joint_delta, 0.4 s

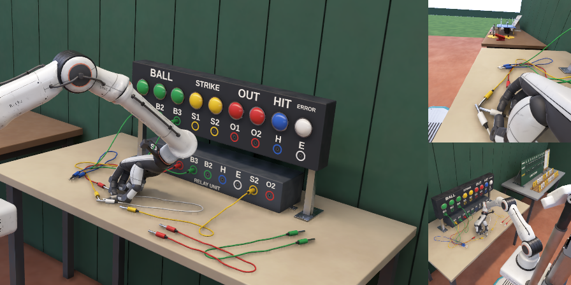R joints 22 58 72 3 102 -130, 566 -75 -3, -50 15 -86, 29 96 0, 0, tips 25 53 153, 28 80 155, 9 62 97, -14 57 87, -30 57 78. Torso joints 523. Base. Camera -639 -1308 755, 77 56 -30, 60 -80 7

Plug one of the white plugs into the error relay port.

R500474510490521500500t500506498i499494498m500500493r500502494l499502495
